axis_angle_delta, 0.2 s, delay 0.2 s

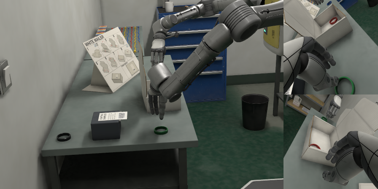R 615 -225 998, 4 17 -98, 26 95 17, 28, tips 15 29 134, 25 72 135, 7 73 135, -12 73 131. L 642 266 949, 1 -5 -100, -16 99 -5, 27, tips 15 -29 134, 25 -72 136, 6 -73 135, -12 -73 132. Base. Camera 686 1708 1580, 2 -94 -35, -100 1 -6

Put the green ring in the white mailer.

right position: 0.0 -0.1 0.0; rotation: 0.59 0.78 0.19 0.1; gripper: 2.8; thumb: 0.0 0.1 0.0; index: 0.0 0.0 0.0; ring: 0.0 0.0 0.0
left position: 0.3 0.2 -0.5; rotation: 0.53 -0.31 -0.79 0.5; gripper: 2.7; thumb: -0.1 0.0 0.0; index: 0.0 0.0 0.0; middle: 0.0 0.0 0.0; ring: 0.0 0.0 0.0
base: 0.0 0.0 0.0
